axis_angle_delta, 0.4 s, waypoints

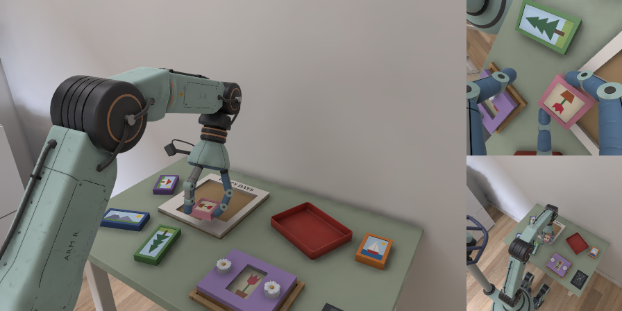R 430 36 76, -50 -7 -87, 86 11 -50, 67, tips 0 -48 147, 33 20 148, -33 19 148. Base. Camera -83 -428 534, 73 52 -44, 57 -82 -4

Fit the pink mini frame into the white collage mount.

position: 4.0 0.7 0.0; rotation: 0.00 0.00 1.00 36.0; gripper: 5.1; thumb: 0.0 0.0 0.0; index: -1.3 -0.2 -0.2; middle: 1.3 -0.1 -0.2
base: 0.0 0.0 0.0
